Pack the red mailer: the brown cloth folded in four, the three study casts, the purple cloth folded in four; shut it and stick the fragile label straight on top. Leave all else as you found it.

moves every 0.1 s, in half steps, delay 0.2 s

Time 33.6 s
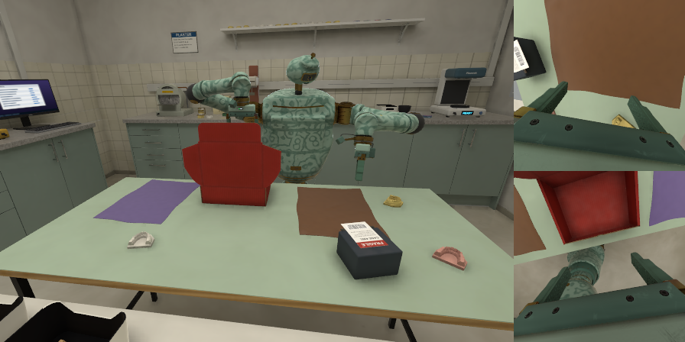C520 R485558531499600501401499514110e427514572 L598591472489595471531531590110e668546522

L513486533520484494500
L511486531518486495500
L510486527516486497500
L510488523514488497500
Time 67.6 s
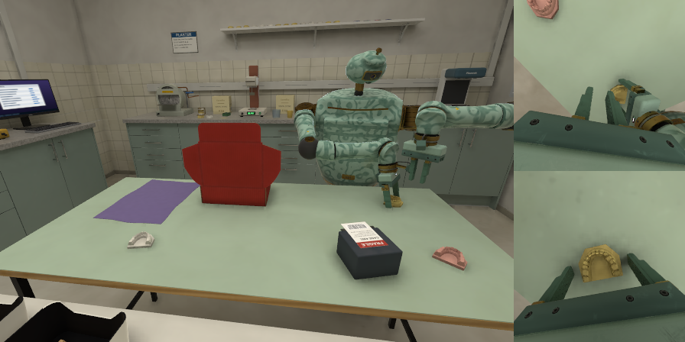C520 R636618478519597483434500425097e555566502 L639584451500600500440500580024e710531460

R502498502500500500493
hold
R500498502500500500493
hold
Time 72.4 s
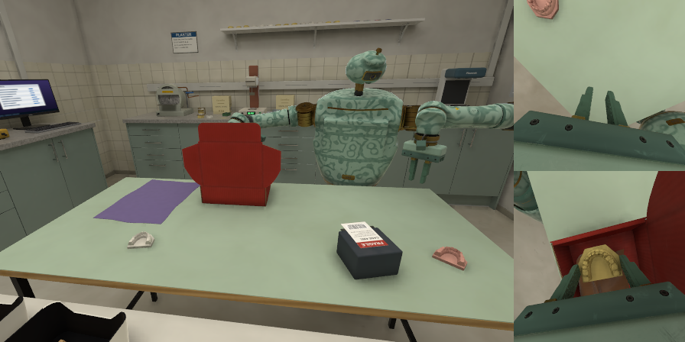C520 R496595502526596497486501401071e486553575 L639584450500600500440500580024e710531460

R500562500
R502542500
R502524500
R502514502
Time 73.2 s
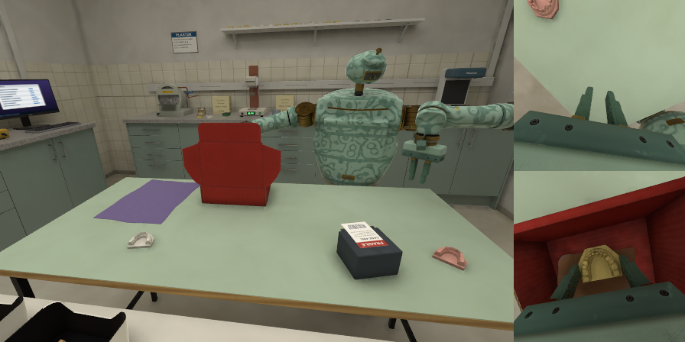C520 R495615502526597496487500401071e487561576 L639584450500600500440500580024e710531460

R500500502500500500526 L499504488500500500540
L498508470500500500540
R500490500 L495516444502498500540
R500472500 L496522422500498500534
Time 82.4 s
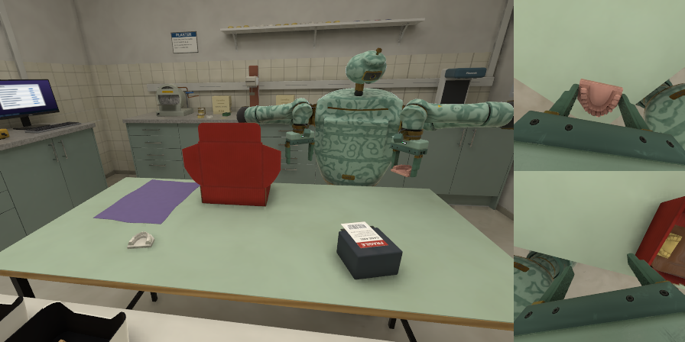C520 R546584510499600500407499463097e489540552 L638584470500600500462500593071e709530460

B500493502
B500488504
L498498502 B500484506
B501479508
B501475510
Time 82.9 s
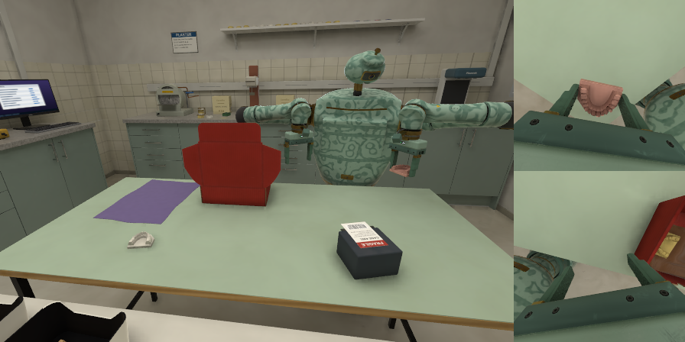C520 R545584510499600500407500462097e487540552 L637584471500600500462500592071e707530461

B501470511
B501466512
B501462514
B501458515
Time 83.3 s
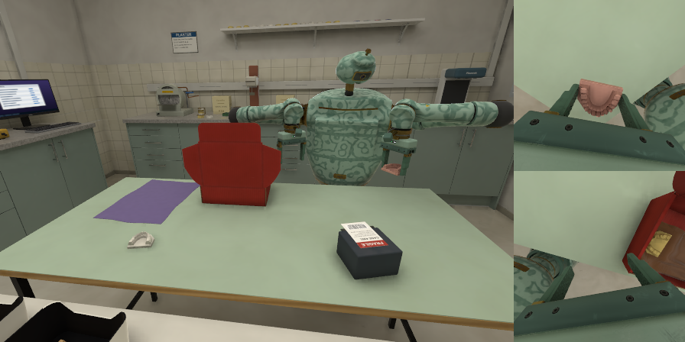C520 R537584511500600500408500460097e477540552 L631584474500600500460500591071e701530467

B501454517
B501451518
B502448519
B502445520
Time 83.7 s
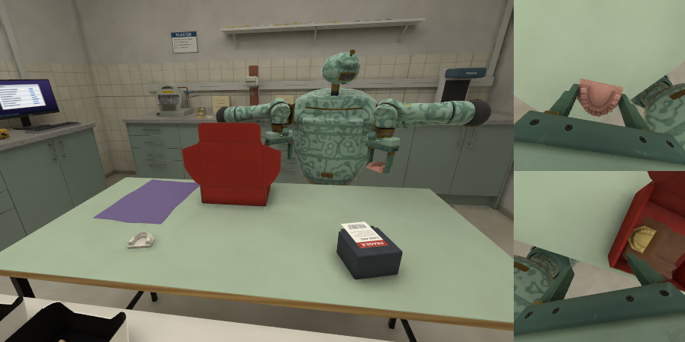C520 R522584514500600500411500455097e462540551 L617584482500600500455500589071e689530477

B502442521
B502440522
B502438523
B502436524
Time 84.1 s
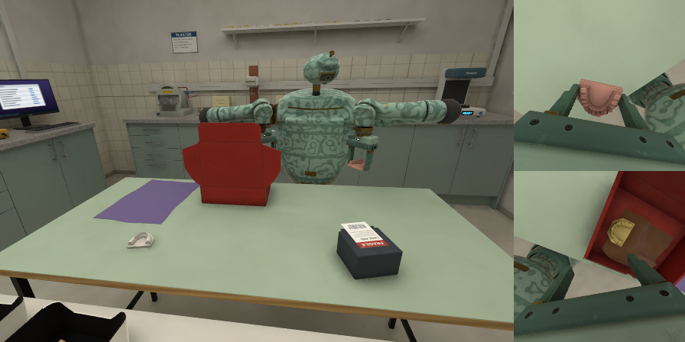C520 R504584516500600500413500450097e442540550 L601584490500600500450500587071e673530489

B503434524
B503433524
B502432525
B502432525
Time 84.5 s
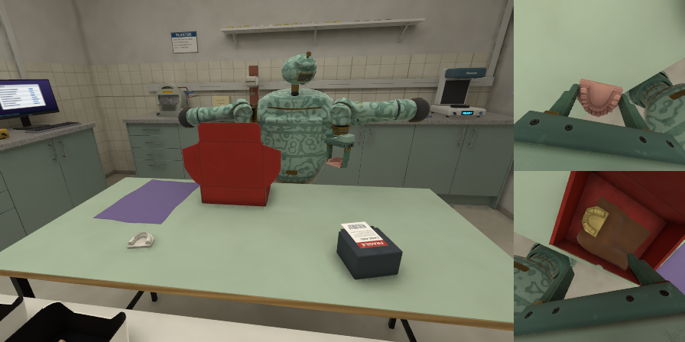C520 R483584517500600500417500444097e418540546 L581584497500600500444500583071e653530502

B503432525
B503433525
L500500500 B502433525
B502434524
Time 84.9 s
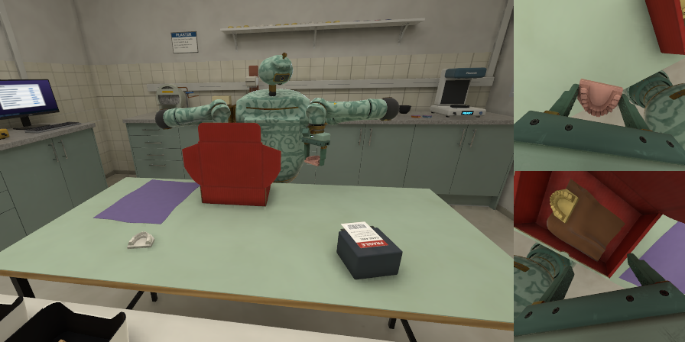C520 R460584516500600500422500438097e393540541 L559583504500600500438500578071e631530514

B502435523
B502437523
B502439523
B502441522
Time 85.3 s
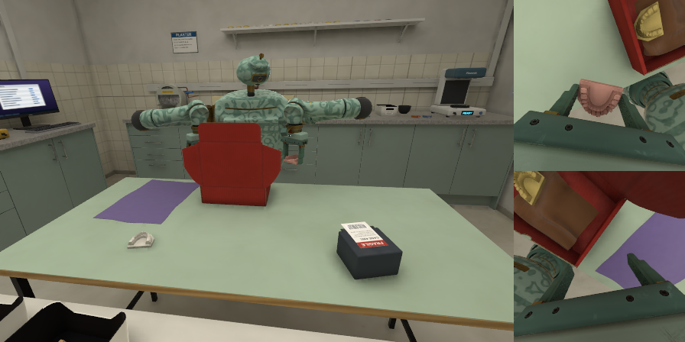C520 R438584514500600500426500433097e370540534 L538584509500600500432500574071e608530524

B502443521
B502446519
B502450518
B502453517
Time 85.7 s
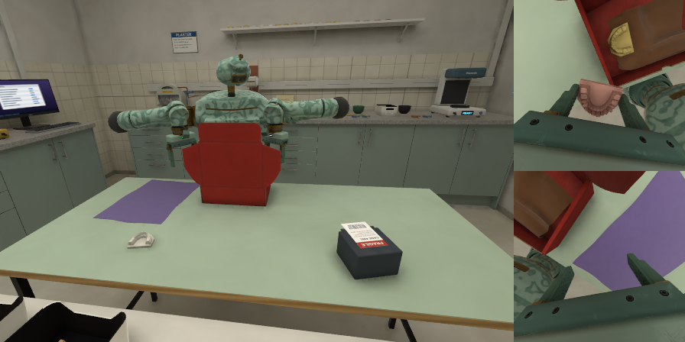C520 R421584511500600500430500428097e349540526 L521584512500600500428500570071e588530532

B501456516
B501460515
B501464513
B501468512
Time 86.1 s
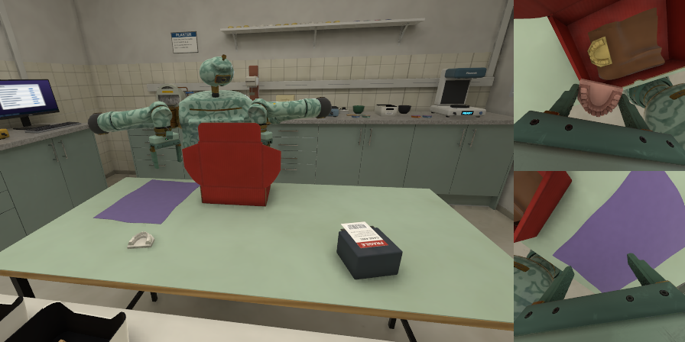C520 R403584507500600500435500424097e333540518 L502584514500600500424500565071e571530537

B501473510
B500478508
B500482507
B500486505
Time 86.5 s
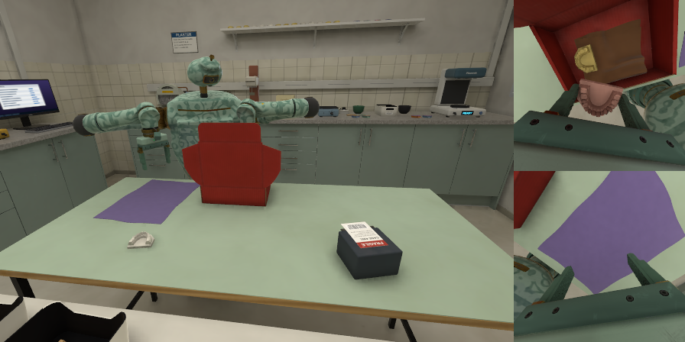C520 R392584504500600500437500422097e322540513 L491584515500600500422500563071e559530540

B500491503
hold
hold
hold
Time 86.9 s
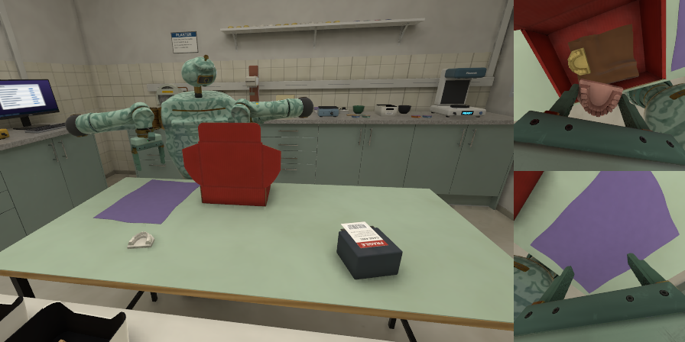C520 R387584503500600500439500421097e317540511 L487584515500600500421500561071e554530541

hold
hold
R503502488500504498500
R510506469498510498500
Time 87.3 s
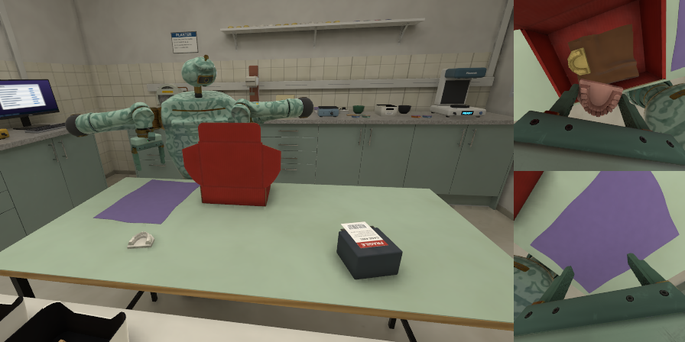C520 R388584503500600500439500421097e317540511 L487584515500600500421500561071e554530541

R515512443496520496500
R519516418494526495500
R522520404493530493500
R524520398491534493500
